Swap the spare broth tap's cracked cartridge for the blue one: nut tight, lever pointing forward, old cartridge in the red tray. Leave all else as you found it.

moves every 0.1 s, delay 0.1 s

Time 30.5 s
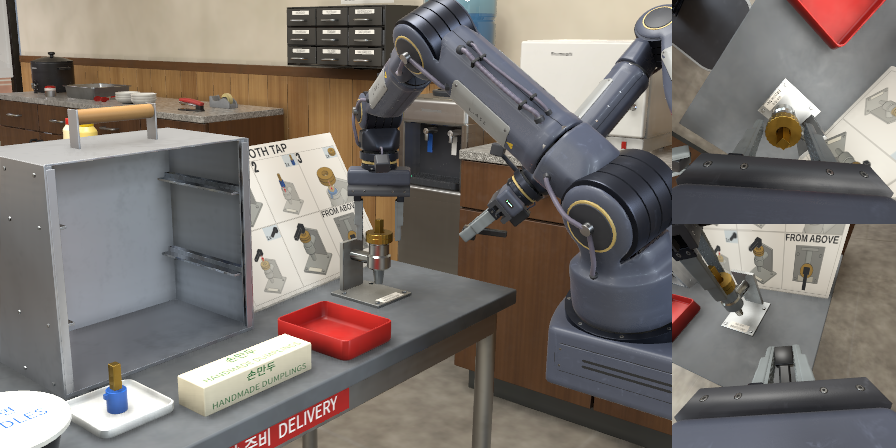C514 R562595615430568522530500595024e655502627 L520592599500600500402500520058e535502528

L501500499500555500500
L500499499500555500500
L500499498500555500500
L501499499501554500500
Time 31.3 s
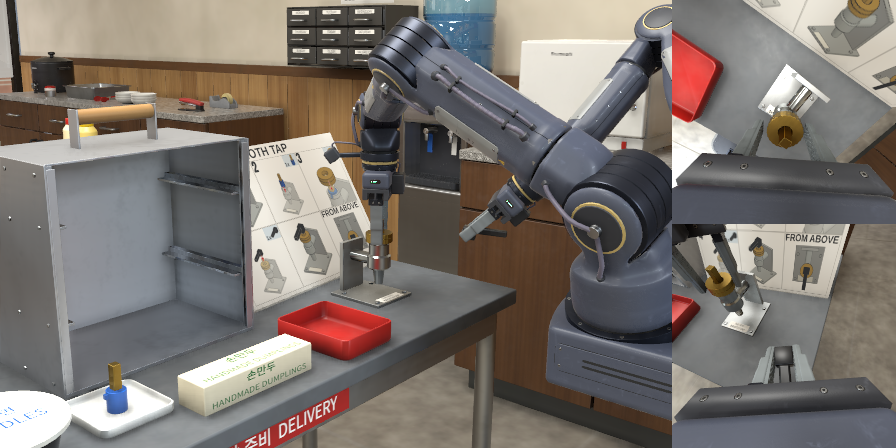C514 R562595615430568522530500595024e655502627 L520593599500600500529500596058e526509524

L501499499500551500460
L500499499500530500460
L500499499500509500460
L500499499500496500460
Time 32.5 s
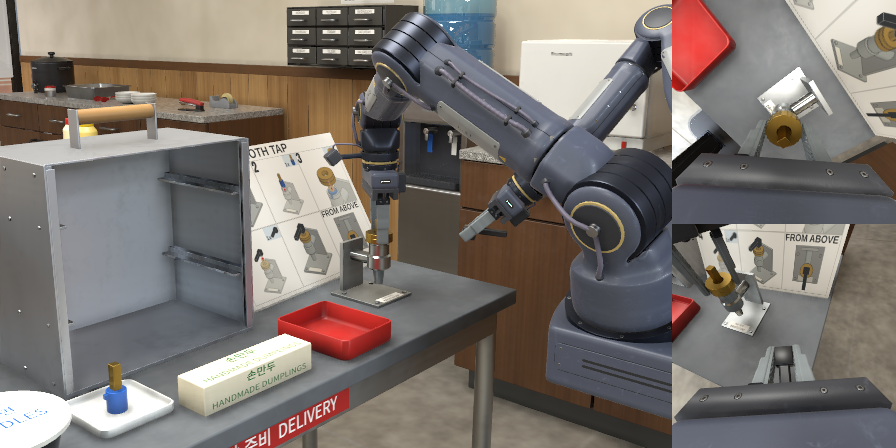C514 R562595615430568522530500595024e655502627 L520592599501600500478500597049e527508525

L499499497499444500500
L499499497499445500500
L499499497499444500500
L499499497499444500500
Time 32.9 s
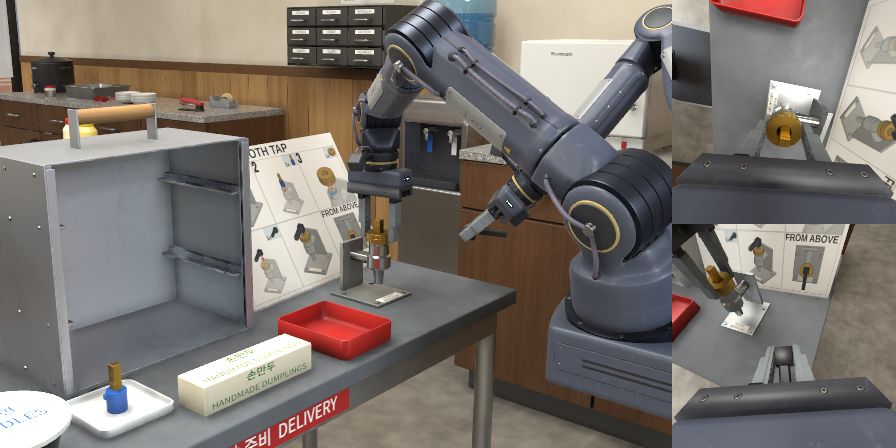C514 R562595615430568522530500595024e655502627 L520592599500600501413500550049e532504527

L500499497499444500500e509496506
L500499497499443500500
L500499497499444499500
L500499497499444499500
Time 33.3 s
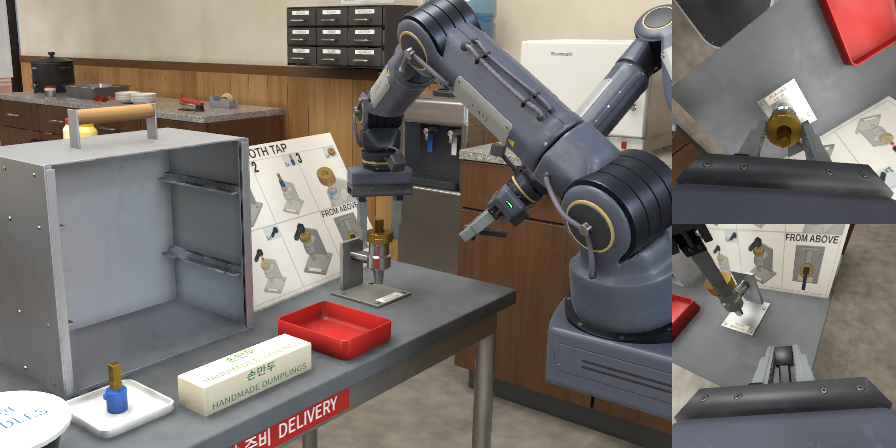C514 R562595615430568522530500595024e655502627 L520592599500600501404500471049e536501529

L500499497499444499500
L500499497500443500500
L500499497500444500500
L501499497500445500500
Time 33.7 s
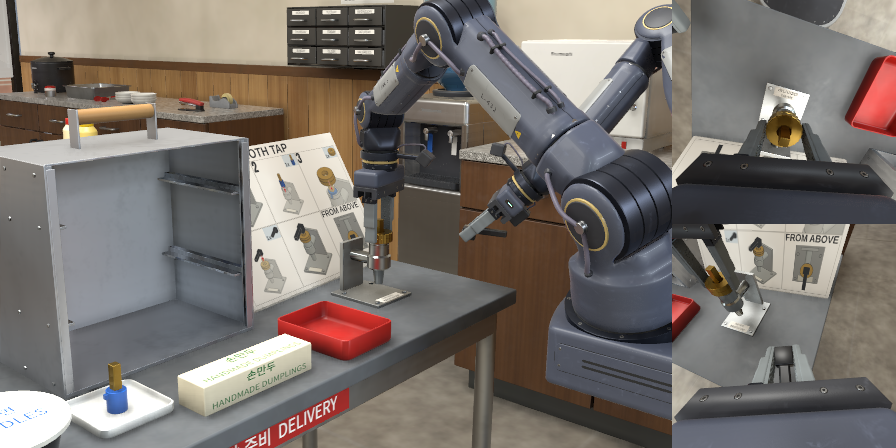C514 R562595615430568522530500595024e655502627 L520592599499600500457500410049e542498532

L501499497500444500500
L501499497500444500500
L501499497500444500500
L501499498500444500500
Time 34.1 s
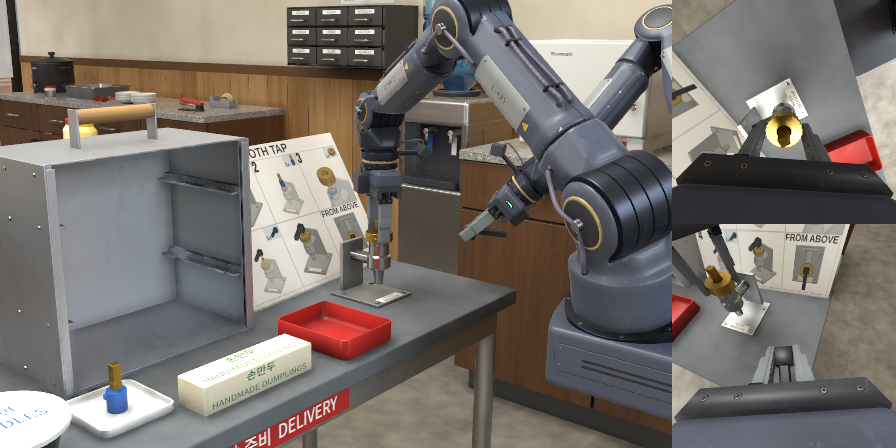C514 R562595615430568522530500595024e655502627 L520592599499600500536500407049e548497535

L501499498500444500500
L501499498500444500500
L500499498500448500510
L500499498500469500509
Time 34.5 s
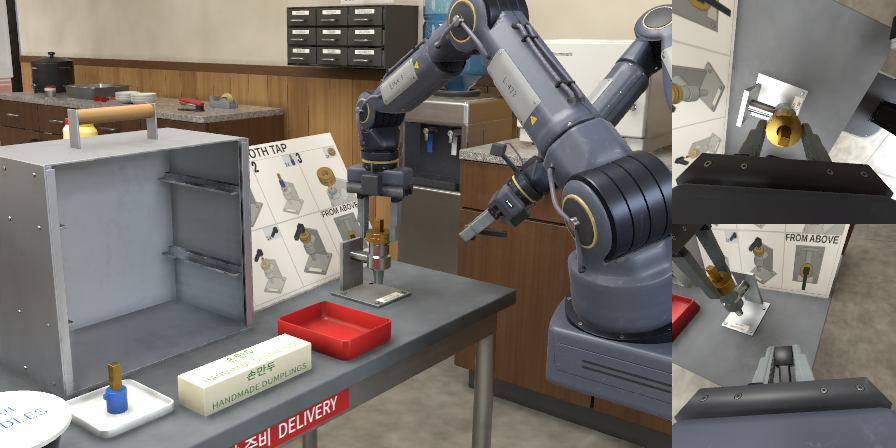C514 R562595615430568522530500595024e655502627 L520592599500600500592500462049e555496539

hold
L500500498500499500500
hold
L500499499
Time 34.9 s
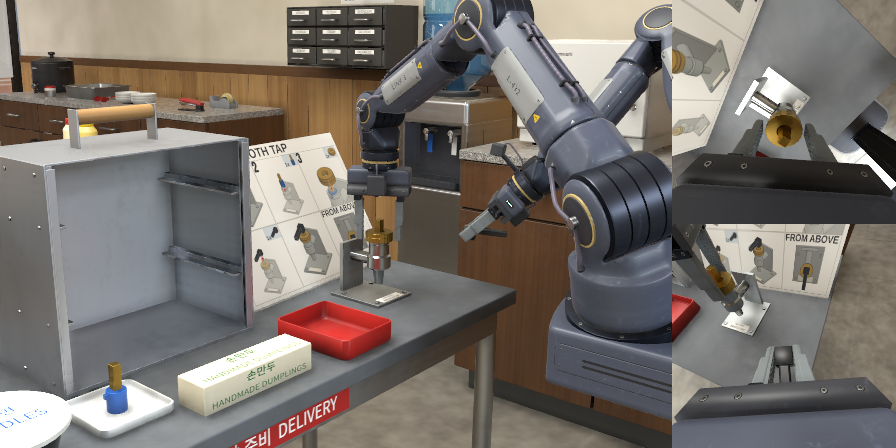C514 R562595615430568522530500595024e655502627 L520592598500600500598500479058e557496540

hold
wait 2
L500499499500523500500e490501495
L500499499500546500500
L500499499500555500500
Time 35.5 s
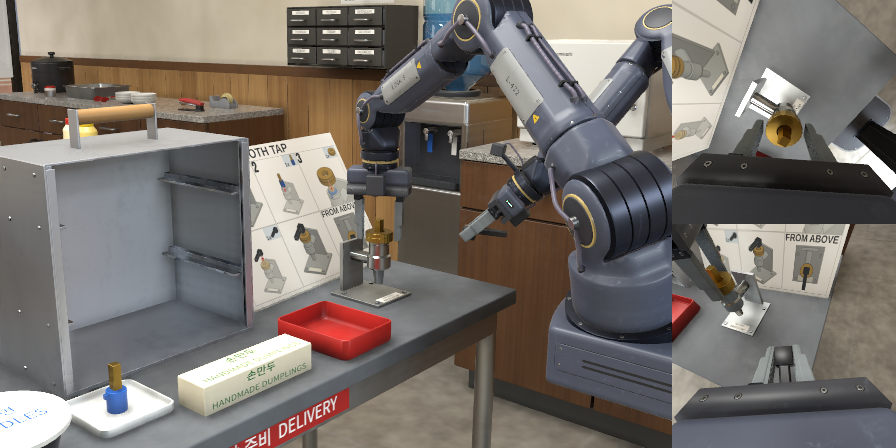C514 R562595615430568522530500595024e655502627 L520592599500600499594500466058e555496539

L501499499500554500500
L501499499500555500500
L500499499500555499500
L500500499500556499500
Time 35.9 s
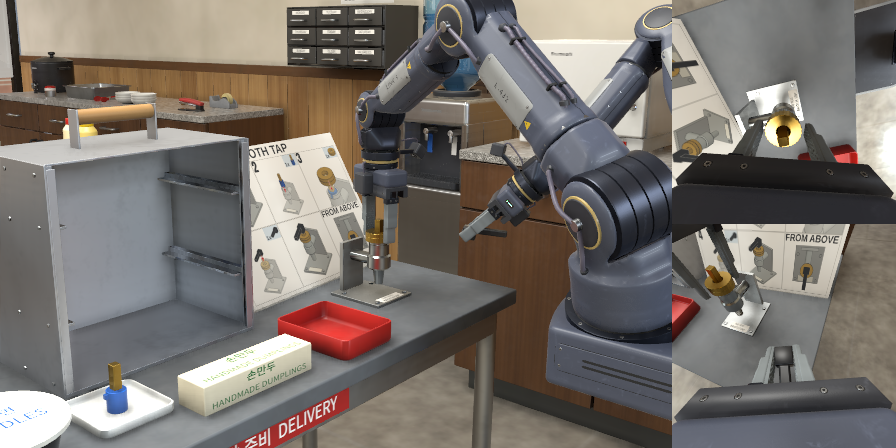C514 R562595615430568522530500595024e655502627 L520592599499600500539500408058e549496535

L500500499501555500500
L501499498501555500500
L500499498500556500500
L500499499500555500500
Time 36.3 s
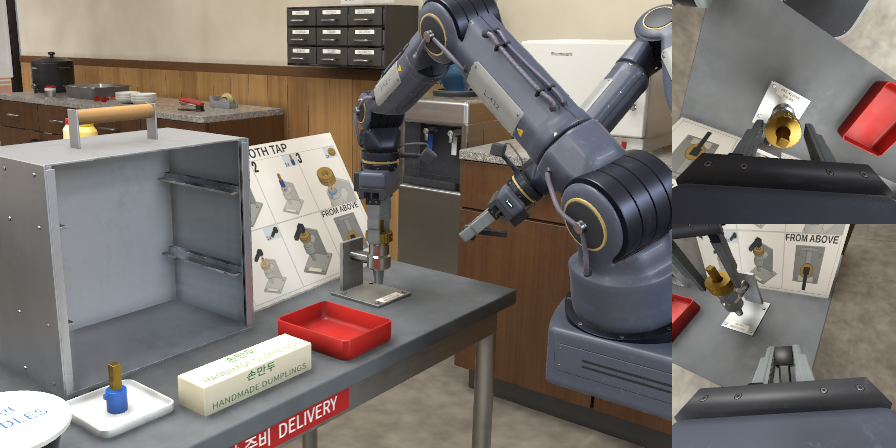C514 R562595615430568522530500595024e655502627 L520592599500600501458500409058e543498532

L500499499500554500500
L500499499500555500500
L501500499500555500500
L501500499500555500500
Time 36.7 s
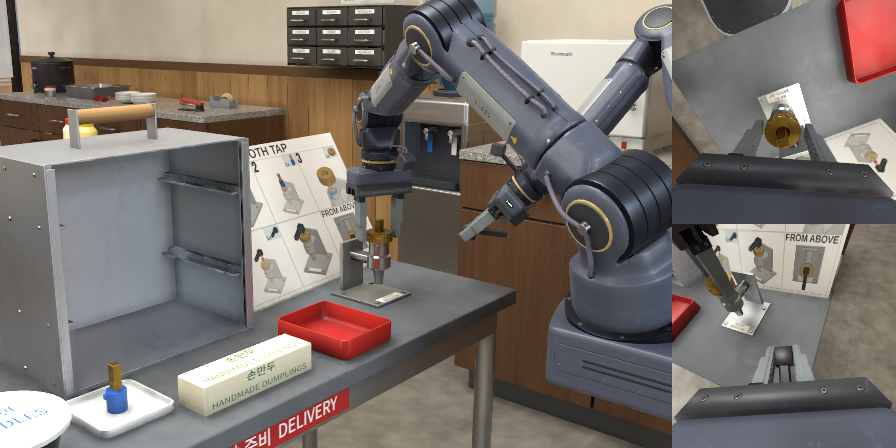C514 R562595615430568522530500595024e655502627 L520592599500600500405500470058e537500529

L500499499500554500500e486510494
L500499499500555500500
L500500499500555500500
L501500499500555500500
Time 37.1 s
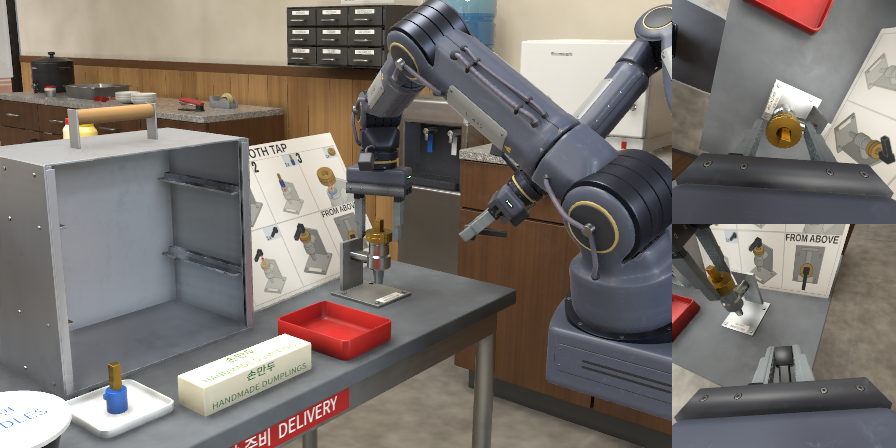C514 R562595615430568522530500595024e655502627 L520592599500600500413500549058e532504527

L501499499500555500500
L500499499501555500500
L500499499500555500500
L501500498500555500500
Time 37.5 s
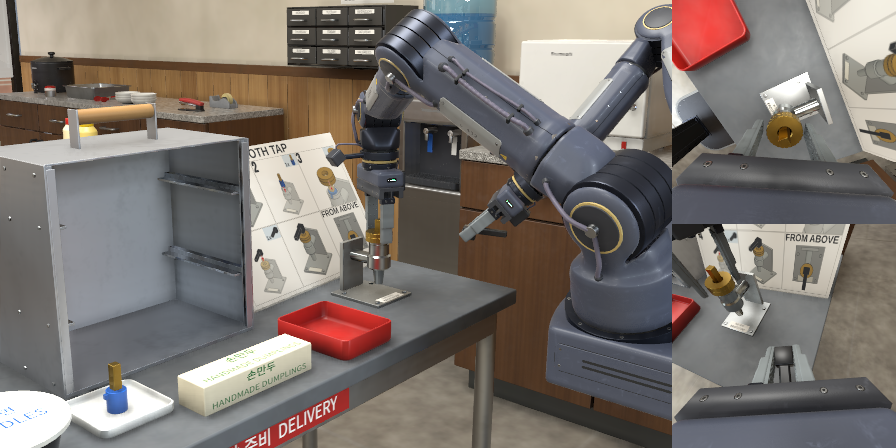C514 R562595615430568522530500595024e655502627 L520592599500600500478500598058e528507525

L501500499500555500500
L500499499500555500500
L500499500500551500460e490513497
L500500499500530500460
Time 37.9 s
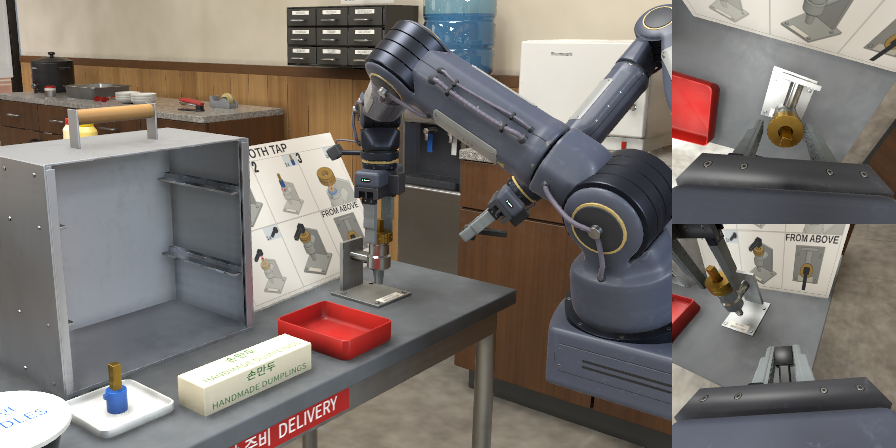C514 R562595615430568522530500595024e655502627 L520592599500600499557500582058e525511524

L500500499500508500460
L501499499501496500500
L501499499501490500460
L499499498500473500490
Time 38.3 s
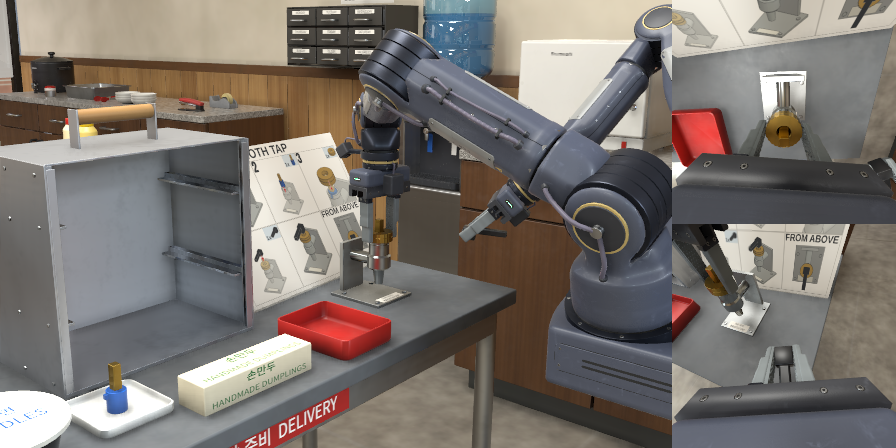C514 R562595615430568522530500595024e655502627 L520592599500600500575500567050e523513523

L499498498500455500490
L499498498500446500490
L499498498500444500500
L499498498500443500500
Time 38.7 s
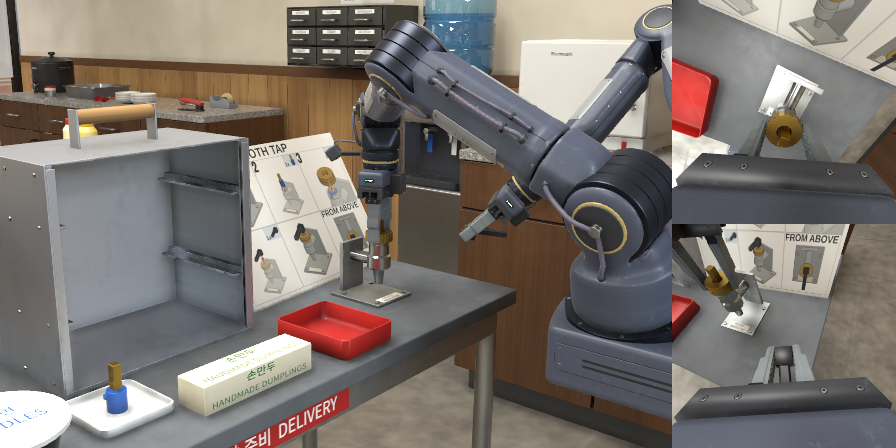C514 R562595615430568522530500595024e655502627 L520592599500600500528500596049e525510524

L499498498500443500500
L499498497500445500500
L499499497500445500500
L499498497499444500500
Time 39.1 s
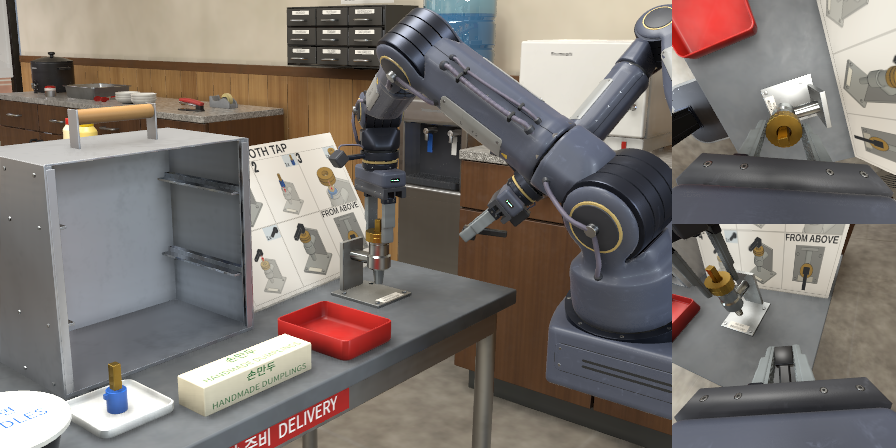C514 R562595615430568522530500595024e655502627 L520592599501600500449500586049e529506526

L499498497499445500500
L500498497499443500500e509494505
L500499497499445500500
L500499497499445500500
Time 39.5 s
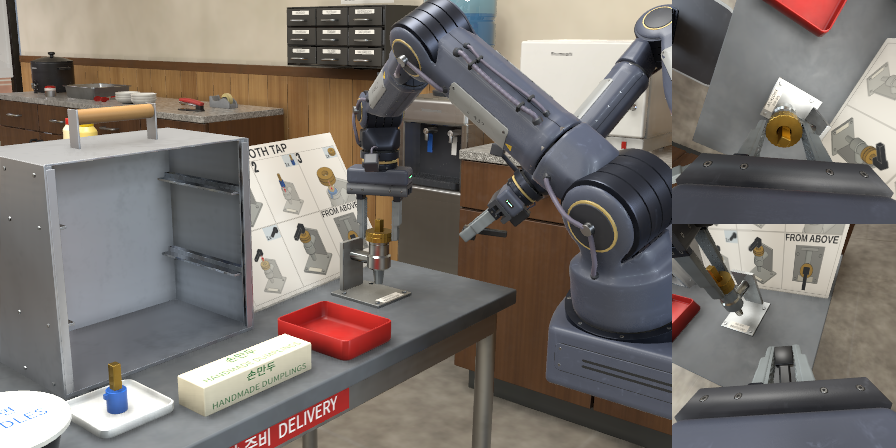C514 R562595615430568522530500595024e655502627 L520592599500600501402500521049e534502528

L500499497499443500500
L500499497499445500500
L500499497500445500500
L500499497500444500500
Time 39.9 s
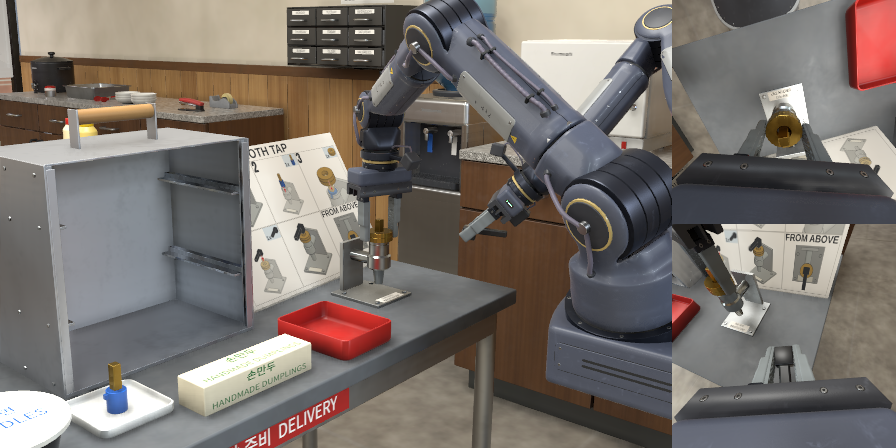C514 R562595615430568522530500595024e655502627 L520592599500600501418500443049e539499530

L500499497500444499500
L500499497500446499500
L501499497500444500500
L501498497500444500500
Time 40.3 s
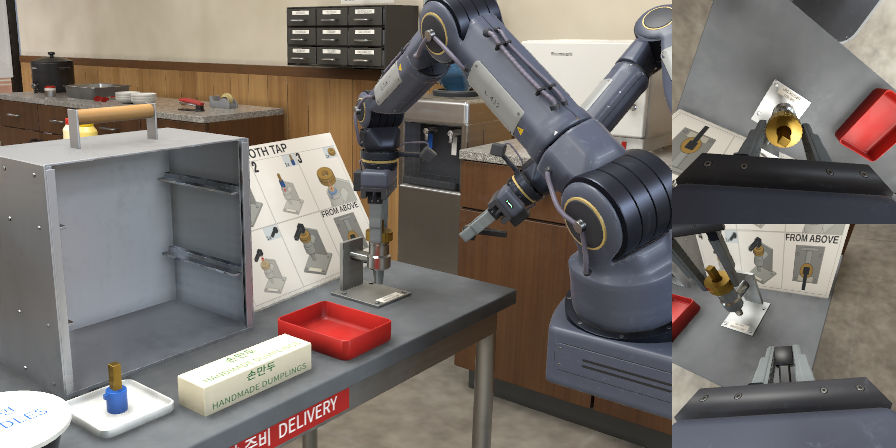C514 R562595615430568522530500595024e655502627 L520592599500600500486500401049e545497533

L501498497500445500500
L501497498500445500500e511499507
L500497498500444500500
L500496498500444500500
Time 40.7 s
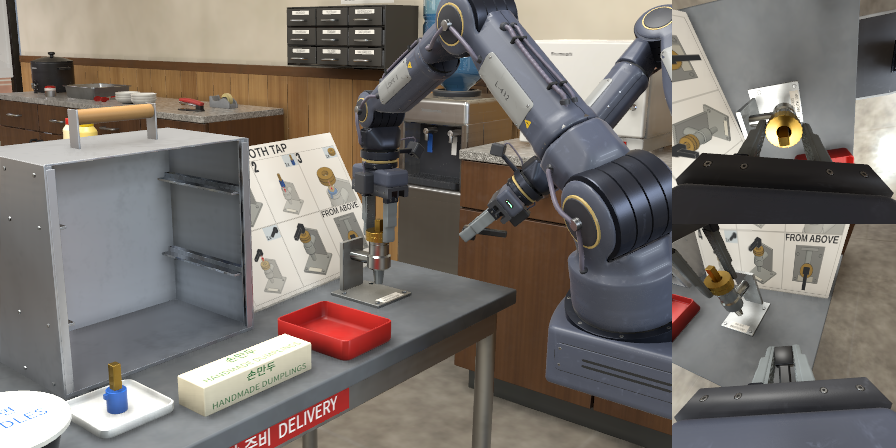C514 R562595615430568522530500595024e655502627 L520592599500600500563500422049e551496536

L500497498500448500500
L500498499500468500500
hold
L500498499500499500500
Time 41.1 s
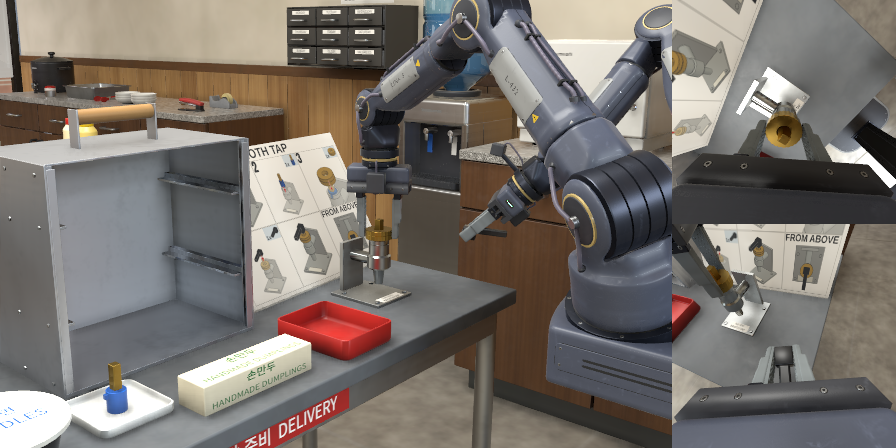C514 R562595615430568522530500595024e655502627 L520591598500600500598500480049e556496539

hold
L501496499
L501486499
L500474499
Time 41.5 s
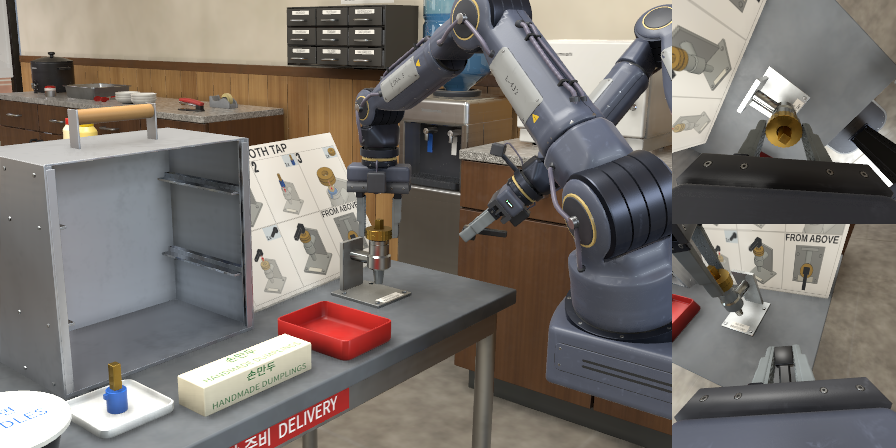C514 R562595615430568522530500595024e655502627 L520591599500600499598500481049e556495539

L500467499500502500500
L500468498500506500500
L501478497500521500500
L501488497500537500500
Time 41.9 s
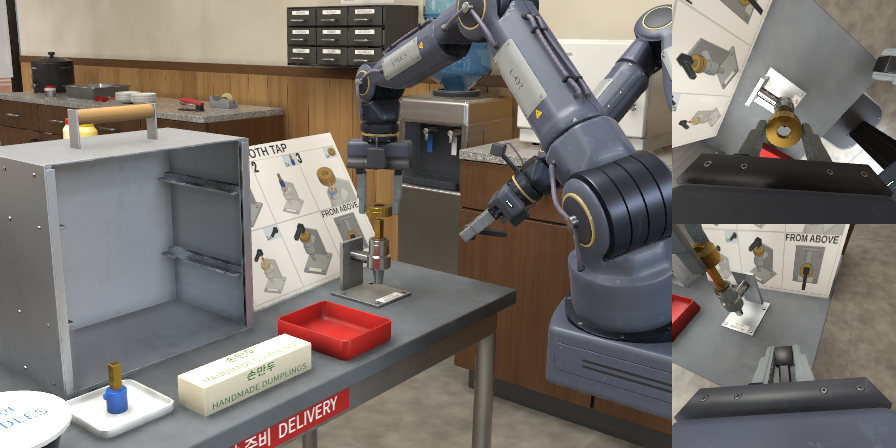C514 R562595615430568522530500595024e655502627 L520579598500600500597500477049e557491535

L501494495500545500500
L502497492500547500500
L503499491500547500500
L503501490500547500500
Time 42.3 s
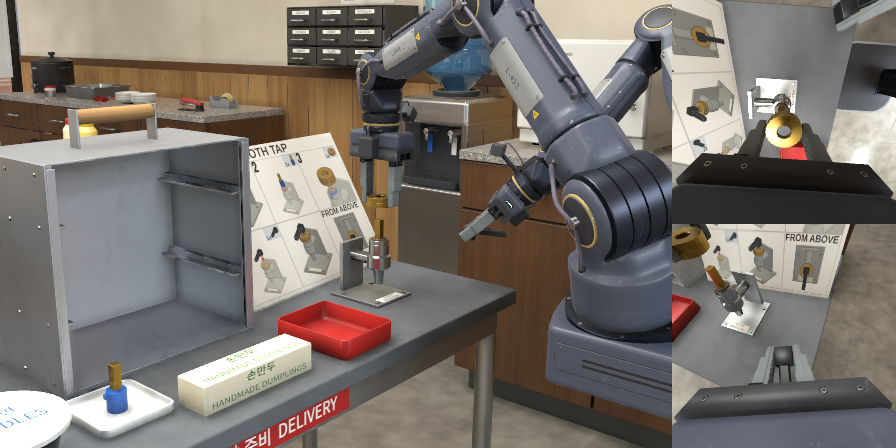C514 R562595615430568522530500595024e655502627 L521575597500600500566500425049e554489531

L503503489500547499500
L504505488500548499500
L505506488500547500500
L505508488500546500500
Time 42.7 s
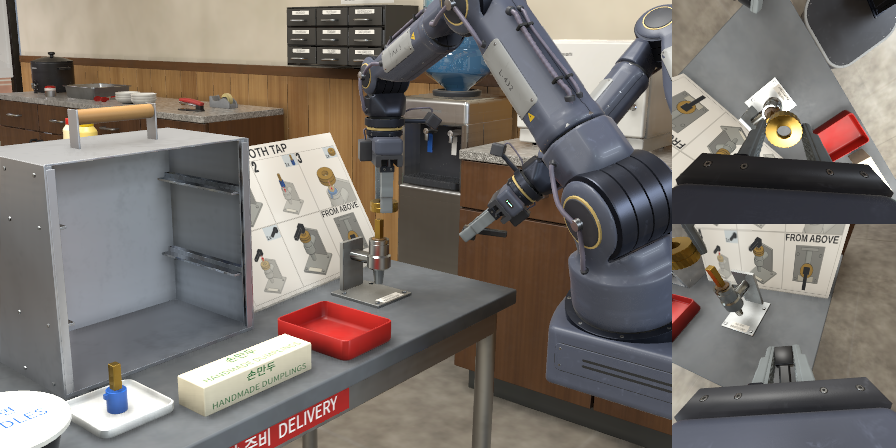C514 R562595615430568522530500595024e655502627 L522577593500600500500500400049e549488525

L505510487500547500500
L505511487500547500500
L505512487500546500500
L505513487500547499500e484505488
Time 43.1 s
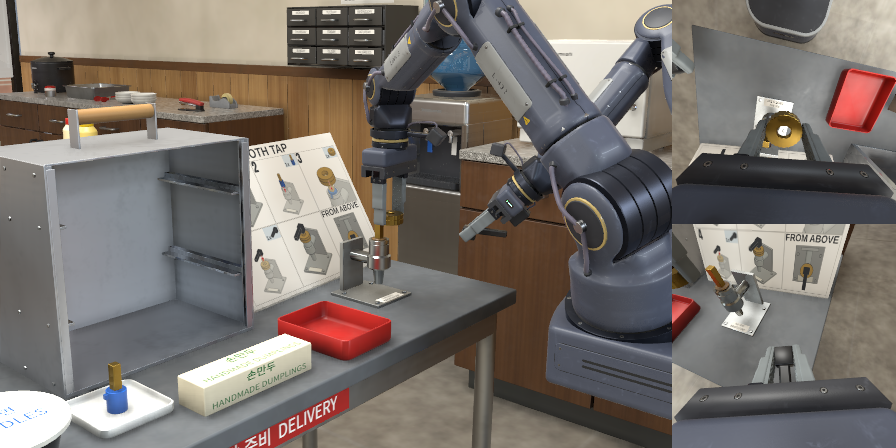C514 R562595615430568522530500595024e655502627 L524582588500600500435500424049e545488520

L505514487500547499500e483507489
L505515487500546500500
L505516488500547500500
L504516488500547500500
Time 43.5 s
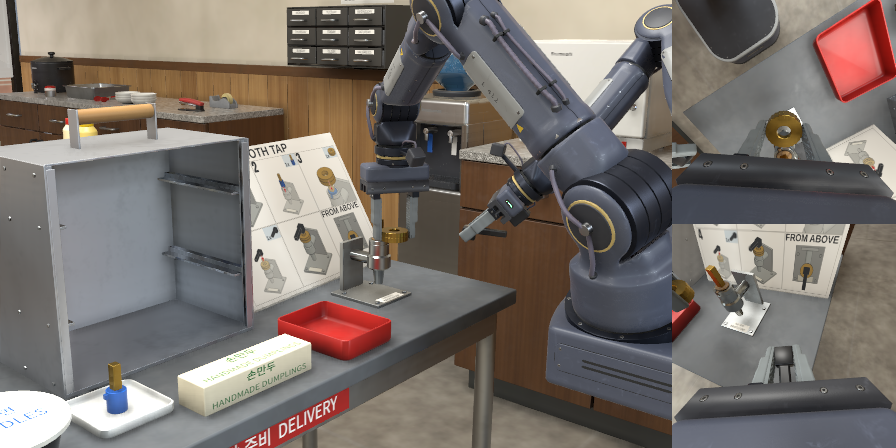C514 R562595615430568522530500595024e655502627 L526589582500600500401500485049e538490516

L504517488501547500500
L504517488501548500500
L503517489500547500500
L502518489500547500500
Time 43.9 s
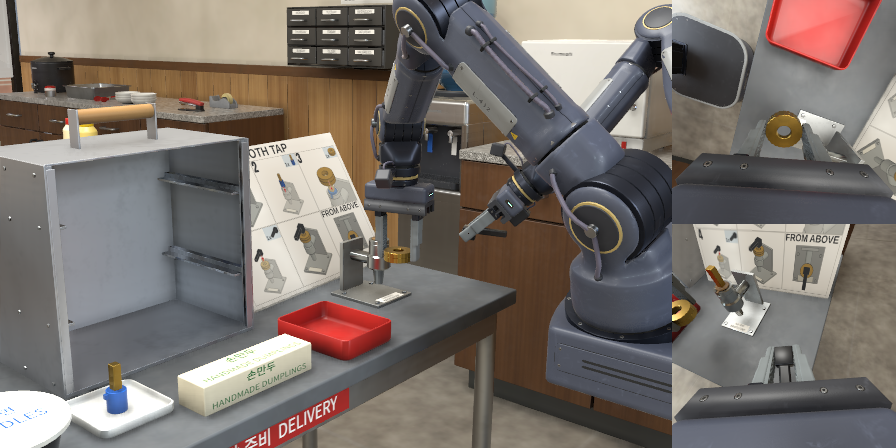C514 R562595615430568522530500595024e655502627 L528596578500600500415500553049e533493513

L502517489500547500500
L502516490500547500500
L502516492500548500500
L501516493500548500500
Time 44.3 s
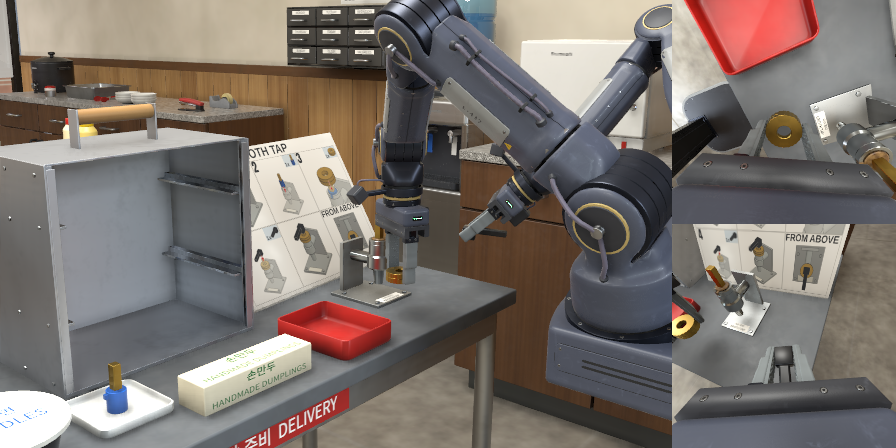C514 R562595615430568522530500595024e655502627 L528604573500600500470500595049e527498511

L501514494501545500500
L501513496501541500500
L500514497500530500500e488517500
L500516498500515500500
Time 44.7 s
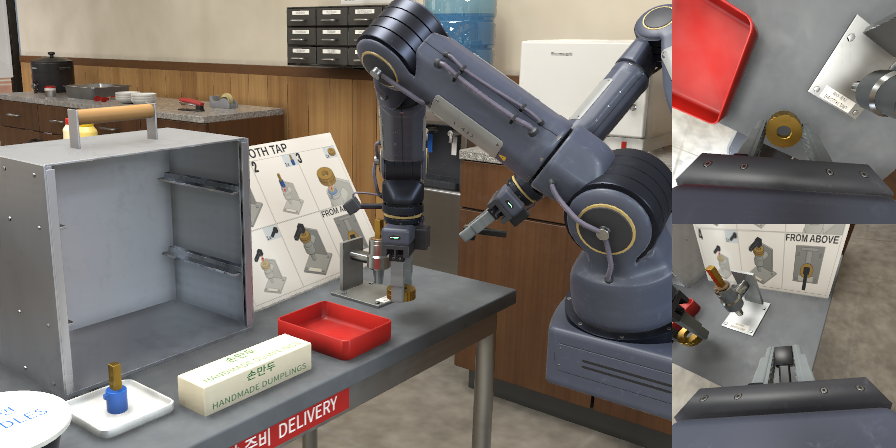C514 R562595615430568522530500595024e655502627 L528611571500600500537500593049e521505509

L500517499
L501517499500502500510
L501511500
hold
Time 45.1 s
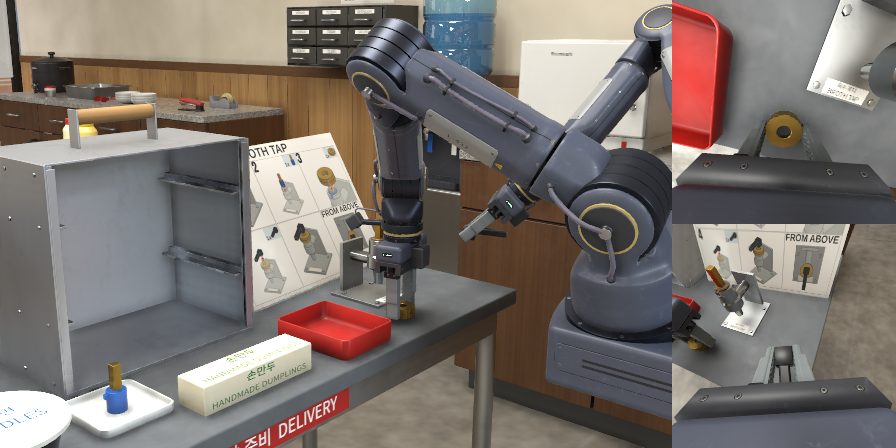C514 R562595615430568522530500595024e655502627 L528619571501600500550500586049e518510511

hold
hold
hold
hold
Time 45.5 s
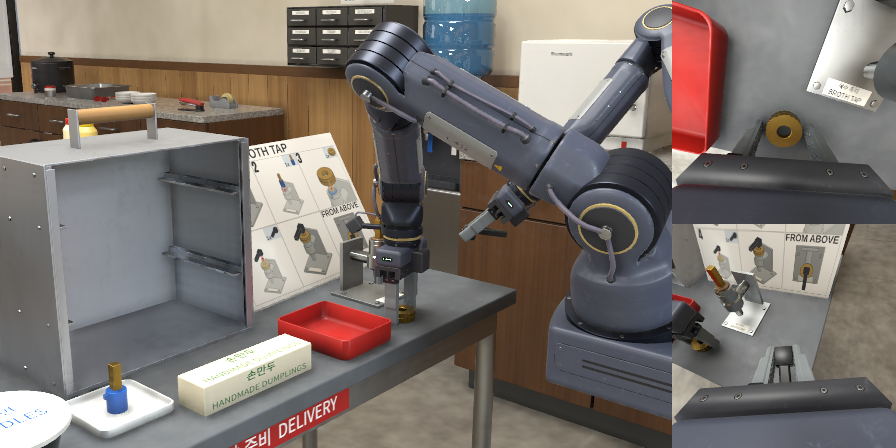C514 R562595615430568522530500595024e655502627 L528620571500600500550500586059e518511512

hold
L500486499
L500473500501500501480
L500462506504503507500
L499458513506506513500
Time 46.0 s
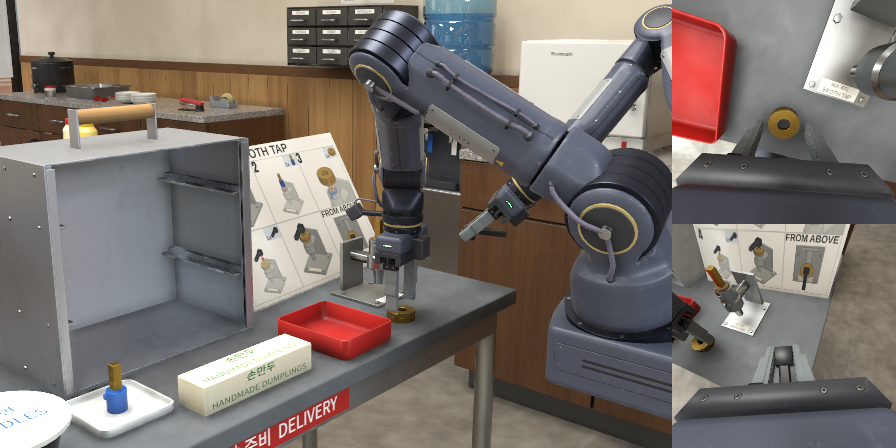C514 R562595615430568522530500595024e655502627 L528612571499600501551500586059e519507509

L498455520508507515500
L496456523510507516500
L496457526511506516500
L496460528512506515500
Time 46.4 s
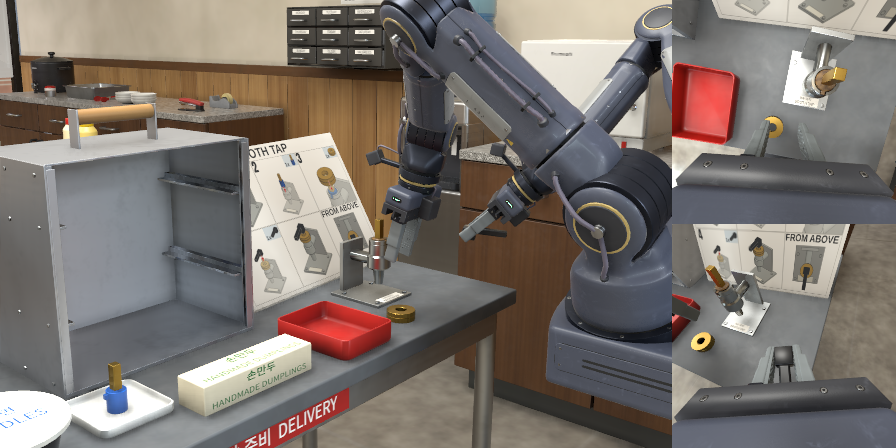C514 R562595615430568522530500595024e655502627 L527593580477596516559501581039e529494507

L495465529513506515500
L496473527513506515500e511492503
L497485520510505512500
L497495511507503508500
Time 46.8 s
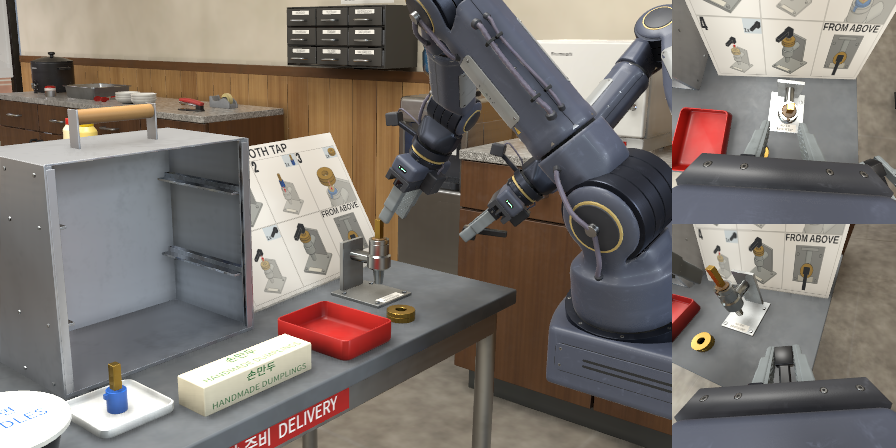C514 R562595615430568522530500595024e655502627 L525580593459584535566501575039e536488507

L498498504505502504500
L500499500
hold
hold
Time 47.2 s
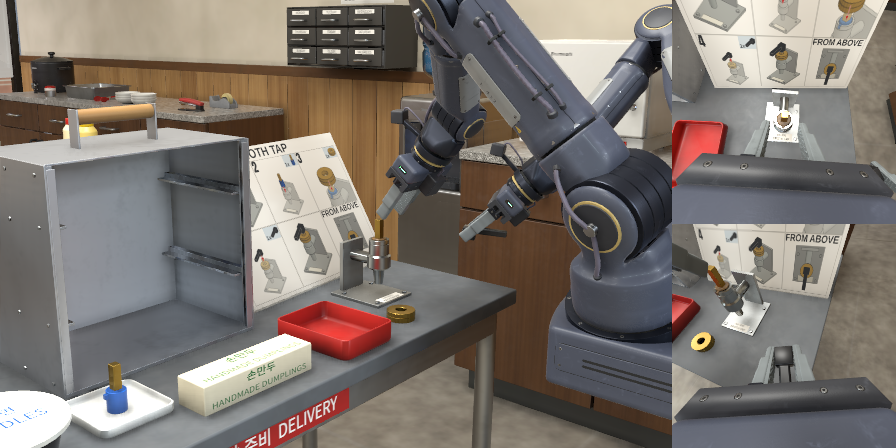C514 R562595615430568522530500595024e655502627 L525579595456580541568500574039e537487508

L495507503
L490515507
L489518508
L490516507500499501500
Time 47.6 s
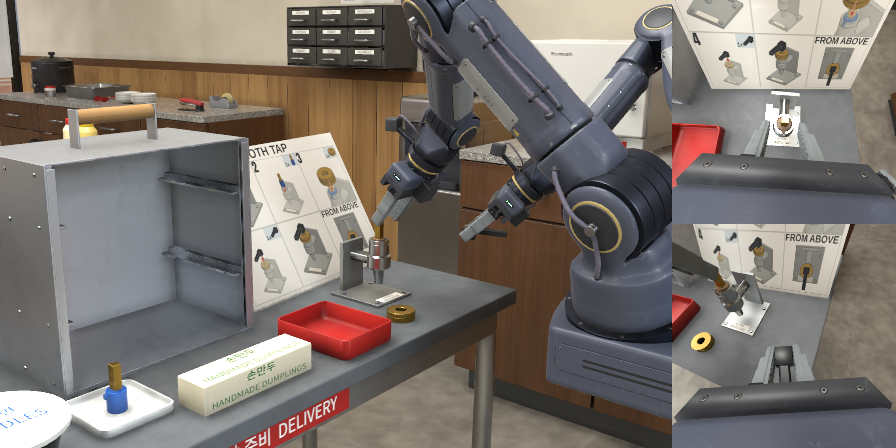C514 R562595615430568522530500595024e655502627 L522584597456580540568500574039e535490511

L493513506
L495510504500500500500
L497505502
hold
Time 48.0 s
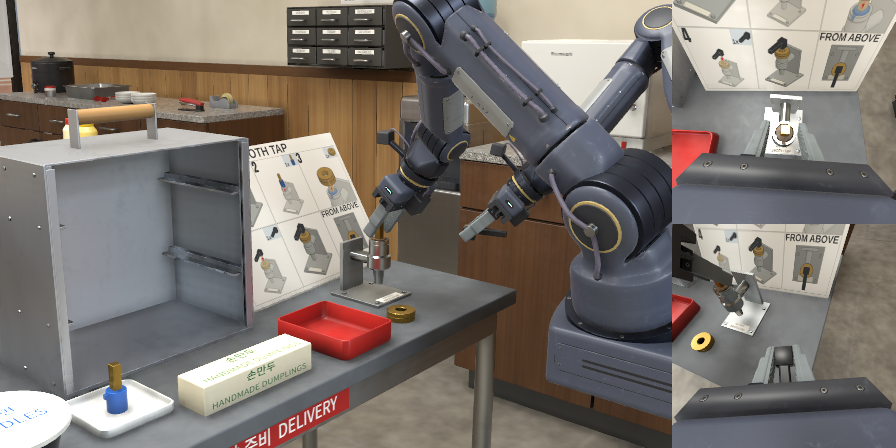C514 R562595615430568522530500595024e655502627 L519589600456580540567500574039e533494515

hold
L501499499500500500460
hold
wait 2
L500499499
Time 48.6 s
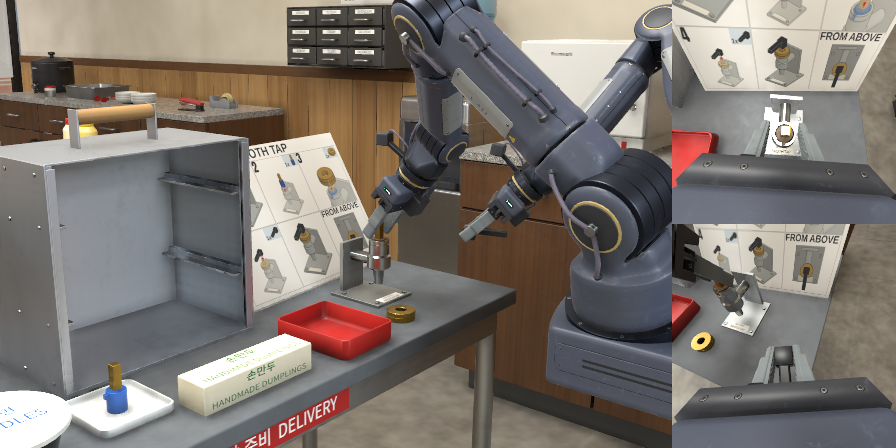C514 R562595615430568522530500595024e655502627 L519589600456580540567500574037e533494516

hold
hold
hold
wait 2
L499488498
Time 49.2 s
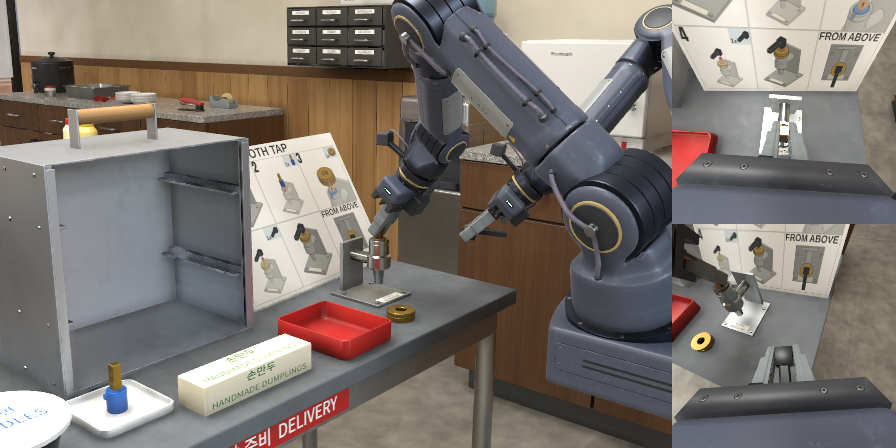C514 R562595615430568522530500595024e655502627 L519589600456580540567500574011e533494516

L499476498
L500470498500501501500
L498471495500503501500
L490481482500509500500
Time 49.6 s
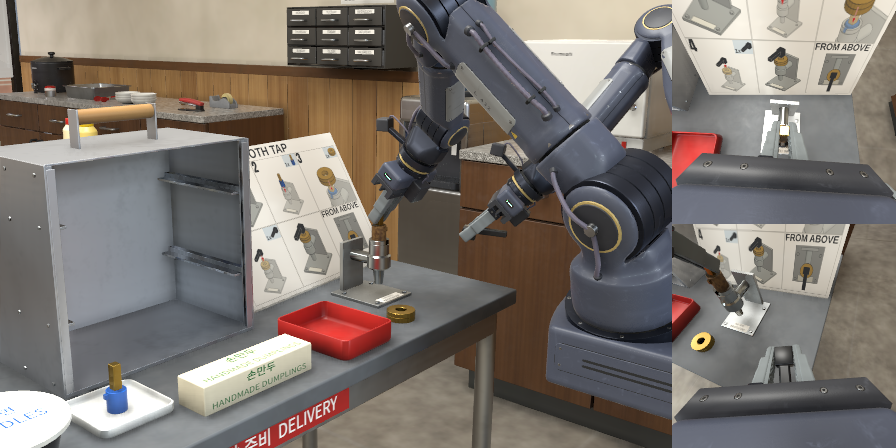C514 R562595615430568522530500595024e655502627 L519582600456580541568500574011e535491512

L483494467500514500500
L479503457501514500500
L480508455501511500500
L481512454500510500500
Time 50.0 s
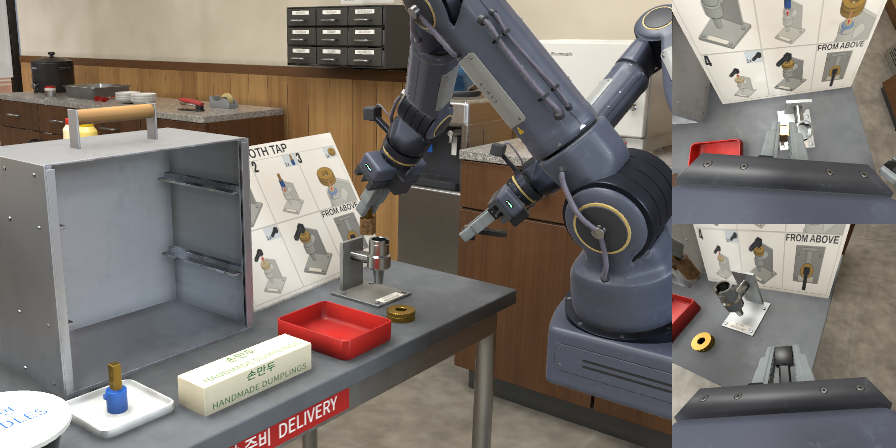C514 R562595615430568522530500595024e655502627 L512578588463580548579500561011e534486496

L484516453500509500500e498500465
L488520453500507500500
L490522453500505500500
L488524455499501500500
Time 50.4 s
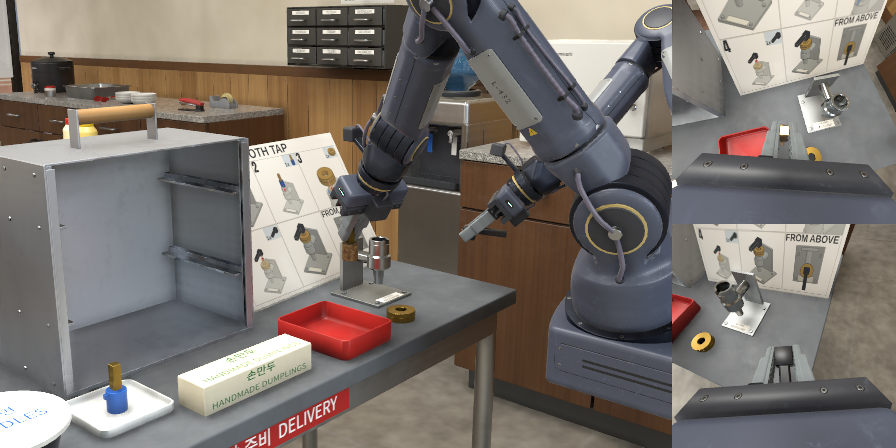C514 R562595615430568522530500595024e655502627 L505585568469580552586500550011e534485481

L487524459499498500500
L489524469499496500500
L492519481500495500500
L495510491
